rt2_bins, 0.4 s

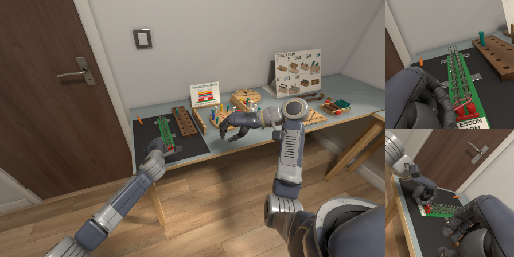R 493 -293 172, 22 27 -94, 60 72 35, 14, tips 15 32 124, 21 62 126, 3 61 125, -13 62 122, -27 64 110. L 652 -72 13, 40 -37 -84, -91 -17 -36, 0, tips 18 -40 106, 19 -50 108, 7 -45 63, -10 -43 56, -22 -42 51. Base. Camera 114 -29 597, 72 -24 -65, -32 -95 0

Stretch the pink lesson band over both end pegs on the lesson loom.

0 128 128 128 128 128 128 217 128 128 128 128 128 128 128 128 128 128 128 128 128 128 128 132 128 132 128 128 128 254 128 128 128 128 128 128 128 128 128 128 128 128 128 128 128 128 128 128
